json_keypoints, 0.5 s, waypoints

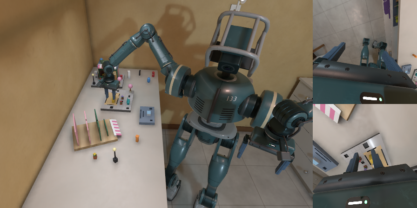R 104 -627 891, -1 0 -100, 22 -98 0, 36. L 360 211 1110, 0 0 -100, 0 -100 0, 110. Base. Camera 886 64 1624, -72 -34 -60, -47 88 7
{"right": {"points": [105.1, -627.1, 1011.4, 98.0, -599.9, 891.4, 110.3, -654.5, 891.3]}, "left": {"points": [359.4, 211.1, 1229.7, 359.6, 146.2, 1109.7, 359.4, 276.2, 1109.8]}, "base": [0.0, 0.0, 0.000]}

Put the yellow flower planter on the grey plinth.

{"right": {"points": [269.6, -543.8, 1047.9, 279.5, -516.3, 928.1, 259.1, -568.5, 927.6]}, "left": {"points": [359.4, 211.2, 1229.9, 359.6, 146.2, 1109.9, 359.4, 276.2, 1109.9]}, "base": [0.1, 0.1, 0.000]}
